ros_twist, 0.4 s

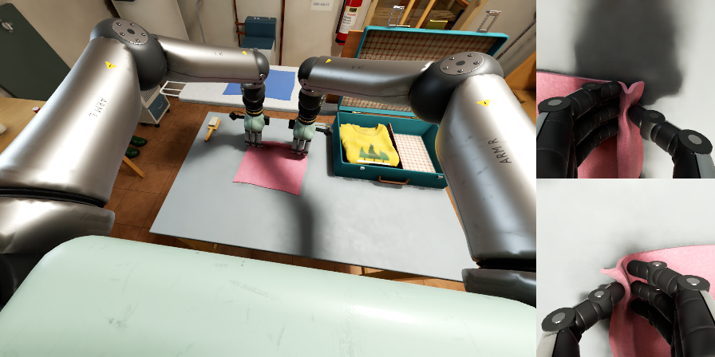R 626 -51 19, 0 0 -100, -99 10 0, 4, tips 0 -10 142, 23 11 145, 0 12 145, -23 11 145. L 643 133 18, 0 1 -100, 99 -10 0, 8, tips 0 11 142, 23 -13 145, 0 -14 145, -23 -14 145. Base. Head 8 58. Camera 123 10 576, 52 7 -85, 14 -99 0

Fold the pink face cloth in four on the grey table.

right_twist: {linear: {x: -0.005, y: 0.000, z: 0.000}, angular: {x: 0.00, y: 0.00, z: 0.00}}
right_gripper: {position: 0.000}
right_thumb: {thumb_x: 0.000, thumb_y: 0.004, thumb_z: 0.000}
right_index: {index_x: 0.000, index_y: 0.000, index_z: 0.000}
right_middle: {middle_x: 0.000, middle_y: -0.004, middle_z: 0.000}
right_ring: {ring_x: 0.000, ring_y: -0.002, ring_z: 0.000}
left_twist: {linear: {x: -0.005, y: 0.000, z: -0.003}, angular: {x: 0.00, y: 0.00, z: 0.00}}
left_gripper: {position: 0.003}
left_thumb: {thumb_x: 0.000, thumb_y: -0.003, thumb_z: 0.000}
left_index: {index_x: 0.000, index_y: 0.004, index_z: -0.001}
left_middle: {middle_x: 0.000, middle_y: 0.008, middle_z: -0.001}
left_ring: {ring_x: 0.000, ring_y: 0.005, ring_z: -0.001}
cmd_vel: {linear: {x: 0.000, y: 0.000}, angular: {z: 0.000}}
head: {pan: 0.00, tilt: 0.00}
